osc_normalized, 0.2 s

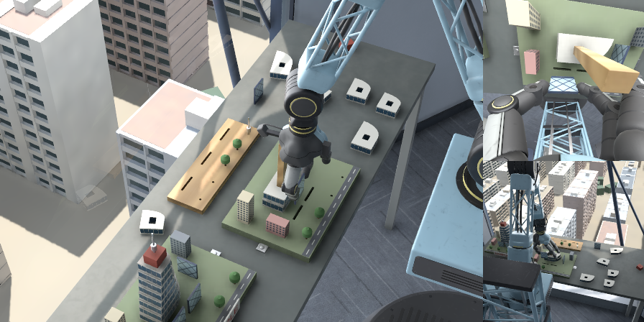R 472 31 131, -1 -4 -100, -1 -100 4, 45, tips 0 -36 176, 30 98 176, 0 32 177, -30 95 176. Base. Camera 98 1195 1466, 28 -63 -72, -91 -41 0

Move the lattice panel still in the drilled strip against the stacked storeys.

[0.000, -0.006, -0.194, 0.009, 0.005, -0.050, 0.61, 0.000, 0.000, 0.000, 0.000, 0.000, 0.000, 0.000, 0.000, 0.000, 0.000, 0.000, 0.000, 0.000, 0.000, 0.000]
